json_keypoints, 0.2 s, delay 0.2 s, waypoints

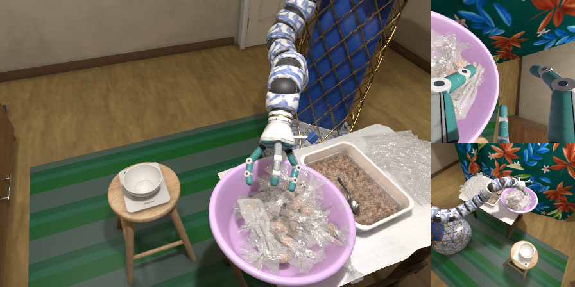R 1031 -57 889, 81 20 -56, 48 -77 41, 104, tips 0 -60 146, 52 30 147, -52 30 146. Camera 1548 -5 1507, -66 -26 -70, -40 92 3
{"arm": {"points": [934.1, -80.6, 956.6, 1000.9, -8.8, 863.6, 1060.4, -105.2, 915.2], "thumb": [0.0, -60.3, 146.3], "index": [51.9, 30.2, 147.1], "middle": [-52.3, 29.9, 146.4]}}

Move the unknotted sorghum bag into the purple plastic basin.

{"done": true}
